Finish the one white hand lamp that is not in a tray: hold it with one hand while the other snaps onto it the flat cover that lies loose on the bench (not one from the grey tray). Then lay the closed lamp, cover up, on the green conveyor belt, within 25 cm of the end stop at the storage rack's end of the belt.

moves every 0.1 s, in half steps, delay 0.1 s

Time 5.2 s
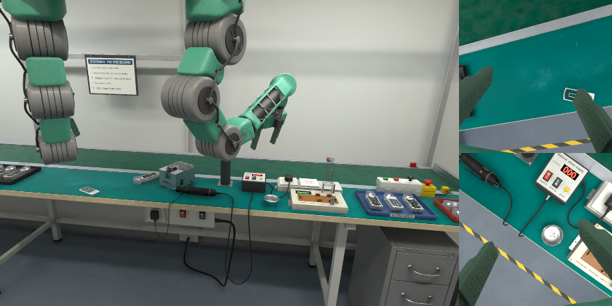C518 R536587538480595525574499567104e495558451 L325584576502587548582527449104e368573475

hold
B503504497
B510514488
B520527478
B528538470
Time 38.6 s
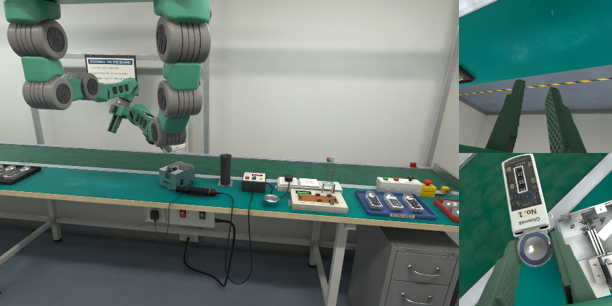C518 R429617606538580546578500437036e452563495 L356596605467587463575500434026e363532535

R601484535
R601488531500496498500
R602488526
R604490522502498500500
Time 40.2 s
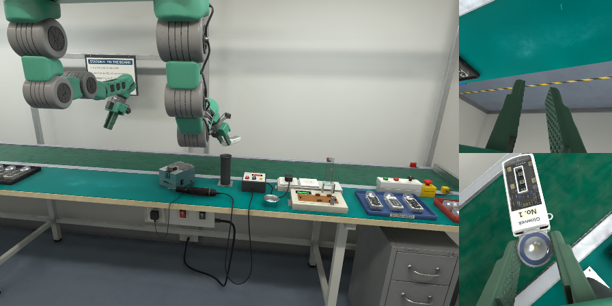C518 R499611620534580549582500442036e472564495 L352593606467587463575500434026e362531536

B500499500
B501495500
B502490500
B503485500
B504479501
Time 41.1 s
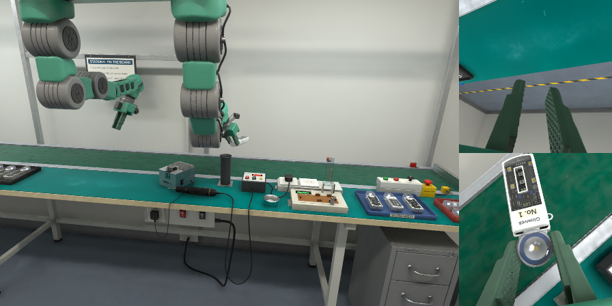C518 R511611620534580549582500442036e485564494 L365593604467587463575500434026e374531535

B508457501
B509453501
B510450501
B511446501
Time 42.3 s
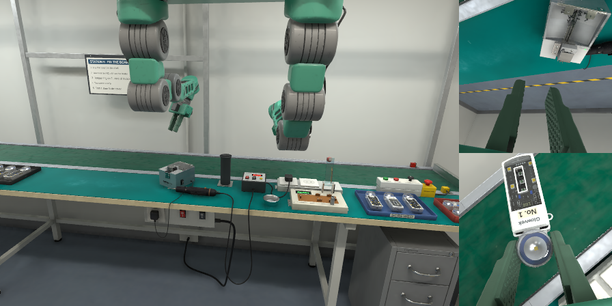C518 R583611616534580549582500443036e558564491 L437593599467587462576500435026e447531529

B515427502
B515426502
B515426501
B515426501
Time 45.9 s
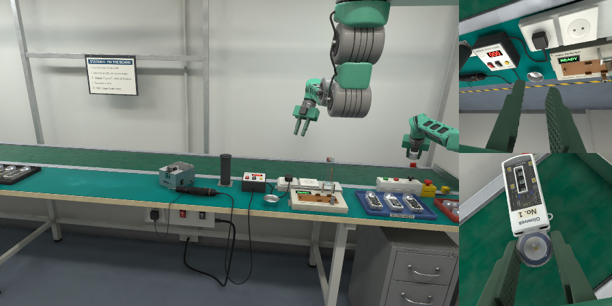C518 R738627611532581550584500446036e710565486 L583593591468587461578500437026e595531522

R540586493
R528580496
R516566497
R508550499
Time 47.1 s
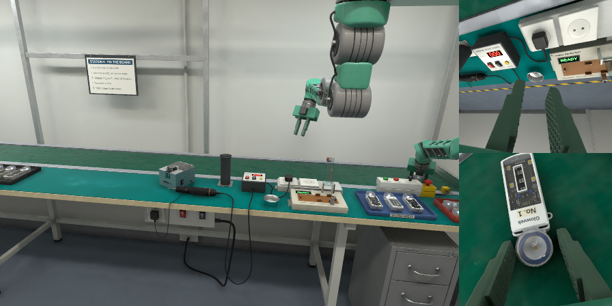C518 R746652610532581550584500446053e713563492 L583593591468587461578500437026e595531522

hold
R500482498500500500504
R498462496500500500524
R493438490
R489422485
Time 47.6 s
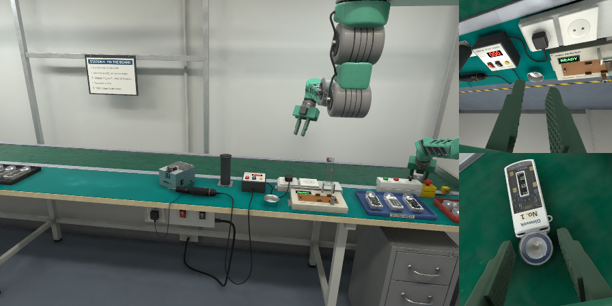C518 R746648609532581550584500446053e712564490 L583593591468587461578500437026e595531522

R486412479
R484410475
R486420475
R489438481
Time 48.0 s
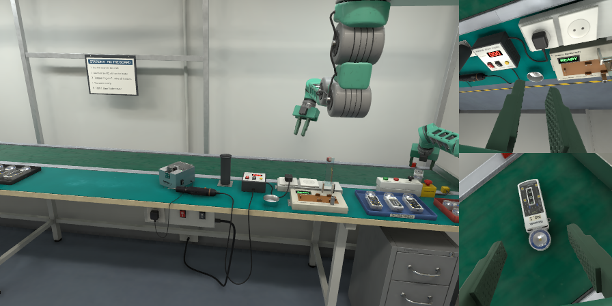C518 R743629605532581550584500446077e711567480 L583593591468587461578500437026e595531522

R493466488500500500500
hold
R500500500
hold
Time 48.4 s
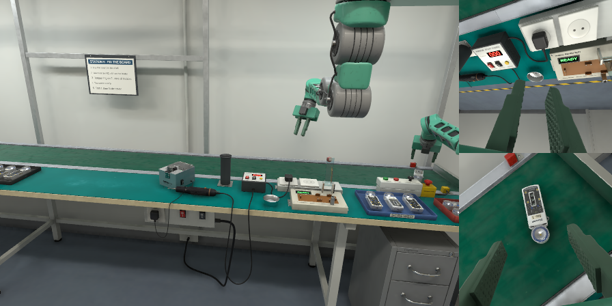C518 R742621602532581550584500447077e710568476 L583593591468587461578500437026e595531522

hold
hold
hold
hold
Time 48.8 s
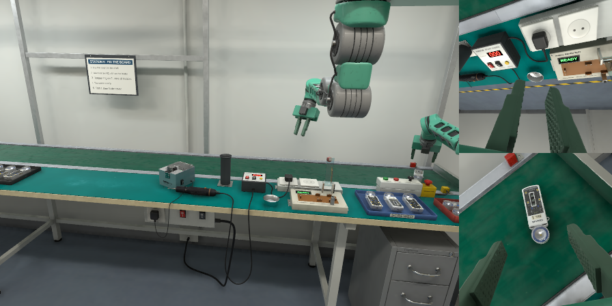C518 R742621602532581550584500446077e710568477 L583593591468587461578500437026e595531522

hold
hold
hold
hold
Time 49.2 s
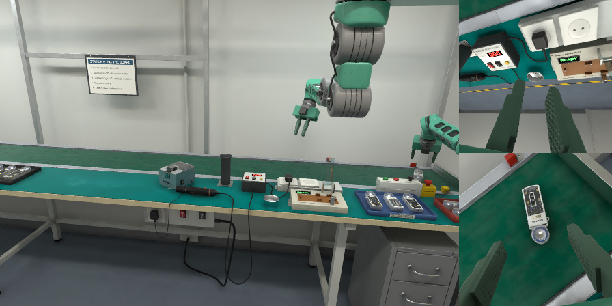C518 R742621602532580550584500446077e710568477 L583593591468587461578500437026e595531522

done
